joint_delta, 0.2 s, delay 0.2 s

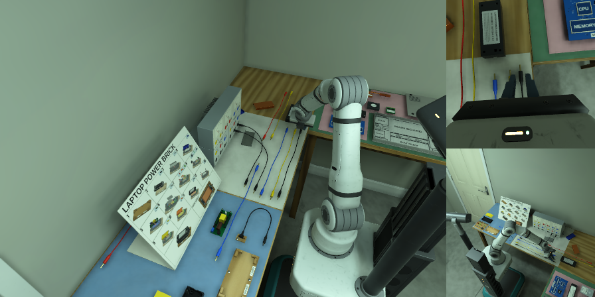R joints 63 23 114 -42 21 66, 271 -532 43, -2 -50 -87, -100 3 0, 20. Torso joints 411. Base. Camera 225 673 965, 27 -68 -68, -94 -35 -1

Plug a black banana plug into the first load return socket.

R502515498479490521497 B500500500
